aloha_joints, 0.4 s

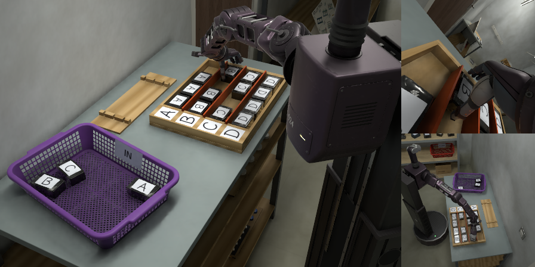R joints 47 80 -140 39 106 -42 105, 27 -755 51, -28 -4 -96, -64 -73 22, 81, tips 12 -14 101, 18 88 105, 4 88 105, -11 87 102, -23 81 89. Torso joints 766. Base. Camera 516 708 924, -20 -77 -61, -97 25 1
[0.821, 1.392, -2.443, 0.675, 1.851, -0.729, 1.832, 1.00, 0.012, -0.014, 0.101, 0.018, 0.088, 0.105, 0.004, 0.088, 0.105, -0.011, 0.087, 0.102, -0.023, 0.081, 0.089, 0.766, 0.000, 0.000, 0.000]

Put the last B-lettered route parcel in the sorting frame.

[0.941, 1.593, -2.186, 0.867, 1.446, -0.893, 1.898, 1.00, 0.012, -0.015, 0.100, 0.018, 0.094, 0.101, 0.004, 0.096, 0.102, -0.010, 0.094, 0.099, -0.024, 0.093, 0.082, 0.767, 0.000, 0.000, 0.000]
